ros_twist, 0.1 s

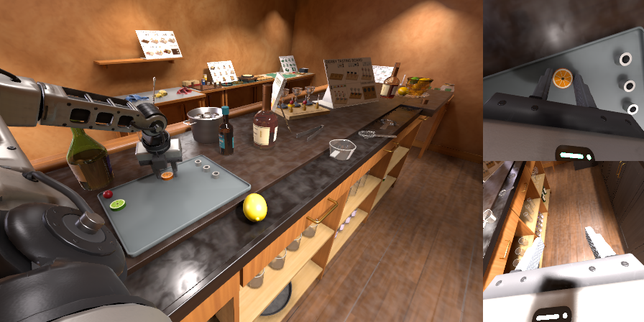R 530 -232 247, 84 12 -53, 14 -99 0, 76. L 300 629 21, 17 30 -94, 87 -50 0, 39. Base. Head 48 30. Camera 101 67 382, 58 64 -50, 74 -67 0

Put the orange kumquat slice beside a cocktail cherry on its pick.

right_twist: {linear: {x: 0.000, y: 0.000, z: 0.000}, angular: {x: 0.00, y: 0.00, z: 0.00}}
right_gripper: {position: 0.076}
left_twist: {linear: {x: 0.000, y: 0.000, z: 0.000}, angular: {x: 0.00, y: 0.00, z: 0.00}}
left_gripper: {position: 0.036}
cmd_vel: {linear: {x: 0.000, y: 0.000}, angular: {z: 0.00}}
head: {pan: 0.00, tilt: 0.00}
